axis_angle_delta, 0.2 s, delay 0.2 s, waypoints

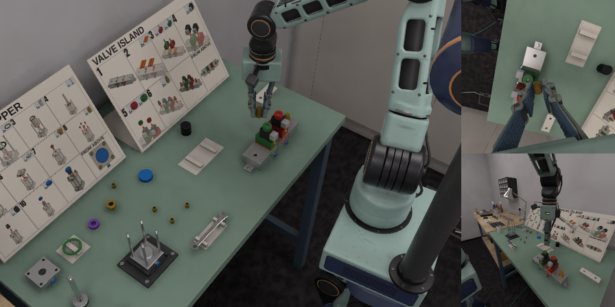R 404 -160 159, 0 -1 -100, 92 40 0, 17. Base. Camera 8 765 1115, 31 -59 -75, -89 -46 0

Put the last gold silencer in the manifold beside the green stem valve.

position: -1.8 4.5 -8.0; rotation: 0.02 0.00 1.00 30.3; gripper: 1.1
base: 0.1 0.0 0.0
